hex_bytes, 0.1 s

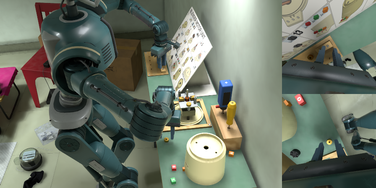R 38 895 832, 0 100 -1, -98 1 19, 36. L 46 882 1315, 0 100 1, -66 0 -75, 25. Base. Camera 1734, -4 63 77, 100 7 0

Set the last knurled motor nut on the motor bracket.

7FA804820800800800ACE800800800800800800C6A800800800
